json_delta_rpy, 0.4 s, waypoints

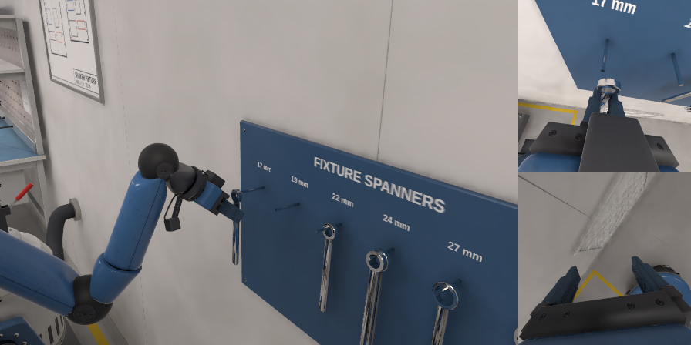R 521 -215 896, 39 0 -92, -65 -71 -27, 94. L 644 38 1323, 74 0 -67, 0 -100 0, 17. Camera 154 -706 1732, 57 75 -33, 80 -60 0

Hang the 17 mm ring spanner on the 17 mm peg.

{"right": {"position": {"x": -0.3, "y": -0.8, "z": -0.1}}, "left": {"position": {"x": 5.9, "y": 10.6, "z": 0.6}, "rotation": {"roll": 0.1, "pitch": -0.1, "yaw": 0.1}, "grip": 0.01}}
